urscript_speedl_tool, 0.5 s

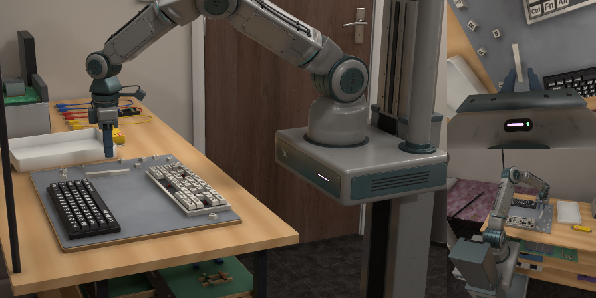R -296 564 1729, 0 100 0, 23 0 -97, 27. Base. Camera 646, 0 31 95, 100 0 0

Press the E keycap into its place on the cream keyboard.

speedl(in_tool([-0.135, -0.128, 0.052, 0.01, 0.00, 0.18]), a=5)
rq_move(192)
set_base([0.000, 0.000, 0.000])
